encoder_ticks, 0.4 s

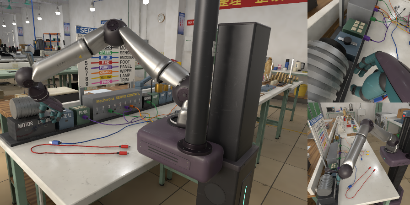R joints -15 58 36 71 114 -81 -14, 609 238 84, 36 10 -93, -5 -99 -13, 25, tips 15 27 125, 23 67 126, 6 67 126, -10 40 66, -21 39 60. Torso joints 649. Base. Camera -305 611 403, 63 -74 -25, -75 -66 4
1874,2703,2459,2859,3349,1121,1890,25,15,27,125,23,67,126,6,67,126,-10,40,66,-21,39,60,649,0,0,2048

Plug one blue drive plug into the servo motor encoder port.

1841,2655,2459,2915,3347,1050,1884,25,15,27,125,23,67,126,6,67,125,-10,41,66,-21,39,60,649,0,0,2048
